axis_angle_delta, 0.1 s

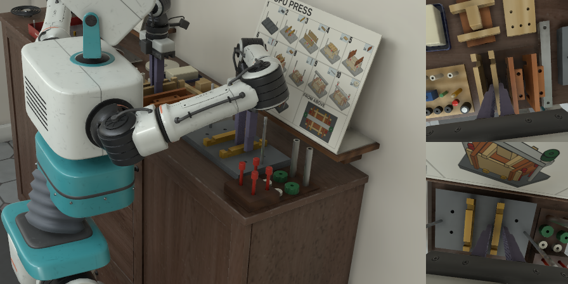R 458 -61 45, 0 0 -100, 9 -100 0, 30. L 372 306 65, 0 0 -100, 9 -100 0, 11. Base. Camera -438 -1458 913, 44 77 -46, 88 -48 5

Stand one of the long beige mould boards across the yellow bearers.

right position: -1.7 -1.6 2.8
left position: 0.0 -0.6 4.0; rotation: 0.00 0.00 1.00 3.0; gripper: 0.0
base: 0.0 0.0 0.0
